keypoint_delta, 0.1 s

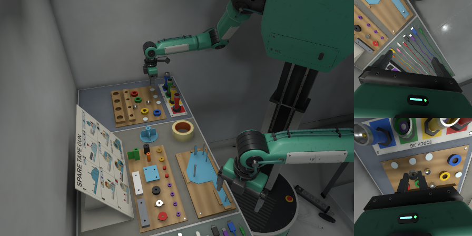R -135 829 1249, 0 100 0, 27 0 -96, 26. L 186 675 423, 0 100 0, 82 0 -57, 110. Base. Camera 929, 1 66 75, 100 -1 0

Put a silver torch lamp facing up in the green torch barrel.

R542471512502500493499500504 L500500500500500500500500500 B500500500
